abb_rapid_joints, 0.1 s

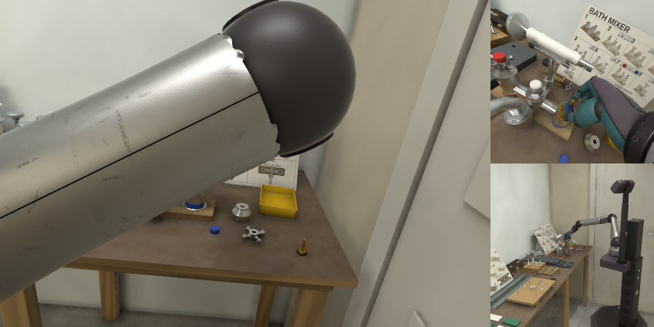R joints 53 61 71 81 -31 42 -15, 645 -12 127, -10 29 -95, 90 43 4, 6, tips 17 31 125, 16 61 125, 6 45 63, -10 43 56, -22 42 51. Torso joints 604. Base. Camera 35 -284 407, 90 23 -36, 29 -95 12
MoveAbsJ [53.2,61.2,71.0,80.9,-30.8,42.1,-14.6], vmax, fine, tool0;
g_MoveTo 6.4;
Set_thumb [16.9,31.3,124.5];
Set_index [16.1,60.8,125.0];
Set_middle [6.3,44.8,62.8];
Set_ring [-9.9,42.9,55.6];
Set_little [-21.8,41.8,50.8];
Set_torso [604.0];
Set_base [0.0,0.0,0.0];

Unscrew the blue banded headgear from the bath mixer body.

MoveAbsJ [53.4,60.3,70.2,81.6,-30.6,40.7,-12.4], vmax, fine, tool0;
g_MoveTo 5.1;
Set_thumb [16.9,30.8,124.5];
Set_index [16.0,61.3,125.0];
Set_middle [6.2,44.3,63.5];
Set_ring [-10.2,42.4,56.0];
Set_little [-21.4,41.5,51.4];
Set_base [0.1,0.0,0.0];
